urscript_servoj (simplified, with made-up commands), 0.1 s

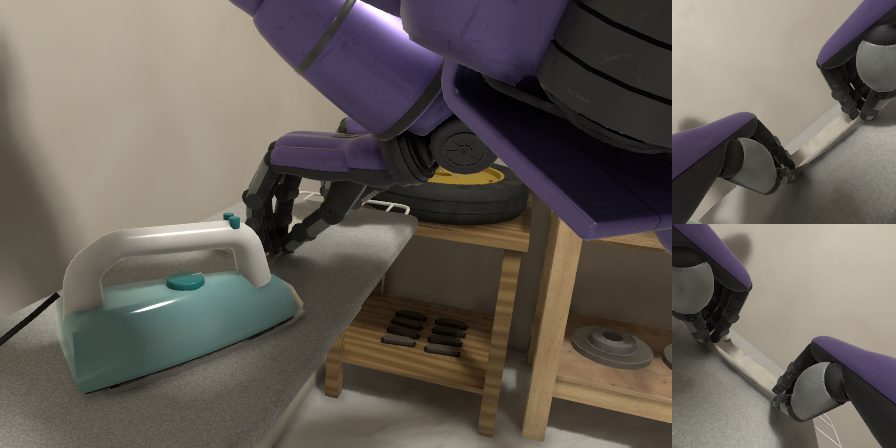R joints 80 18 -86 102 30 -43 53, 767 206 923, 29 34 -89, 57 69 45, 0, tips 26 69 218, 37 91 221, 7 86 219, -22 88 213, -48 92 191. L joints -62 147 47 144 43 -112 148, 612 369 924, 36 27 -89, -72 -54 -45, 0, tips 27 -73 218, 37 -95 221, 6 -88 220, -22 -88 213, -48 -92 191. Torso joints 400. Camera -170 672 1215, 85 -42 -30, -43 -90 5
right: servoj([1.3928, 0.3074, -1.4971, 1.7810, 0.5152, -0.7564, 0.9237])
right: rq_move(255)
right: set_thumb([0.026, 0.069, 0.218])
right: set_index([0.037, 0.091, 0.221])
right: set_middle([0.007, 0.086, 0.219])
right: set_ring([-0.022, 0.088, 0.213])
right: set_little([-0.048, 0.092, 0.191])
left: servoj([-1.0867, 2.5666, 0.8187, 2.5172, 0.7460, -1.9555, 2.5898])
left: rq_move(255)
left: set_thumb([0.027, -0.073, 0.218])
left: set_index([0.037, -0.095, 0.221])
left: set_middle([0.006, -0.088, 0.220])
left: set_ring([-0.022, -0.088, 0.213])
left: set_little([-0.048, -0.092, 0.191])
set_torso([0.400])

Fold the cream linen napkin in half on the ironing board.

right: servoj([1.4008, 0.3083, -1.5024, 1.7786, 0.5355, -0.7574, 0.9155])
right: set_thumb([0.029, 0.097, 0.207])
right: set_index([0.035, 0.073, 0.214])
right: set_middle([0.008, 0.080, 0.215])
left: servoj([-1.0841, 2.5568, 0.8180, 2.5196, 0.7466, -1.9433, 2.5822])
left: set_thumb([0.029, -0.101, 0.207])
left: set_index([0.035, -0.076, 0.213])
left: set_middle([0.007, -0.080, 0.216])
left: set_ring([-0.022, -0.089, 0.213])
